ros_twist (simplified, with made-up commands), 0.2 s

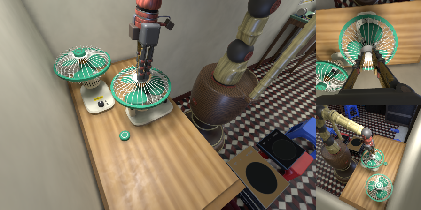R 602 117 274, 13 3 -99, -19 98 1, 24. Camera 691 545 614, -23 -59 -78, -95 30 5

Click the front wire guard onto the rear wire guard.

twist: {linear: {x: -0.002, y: -0.001, z: 0.015}, angular: {x: 0.00, y: 0.00, z: 0.00}}
gripper: {position: 0.017}
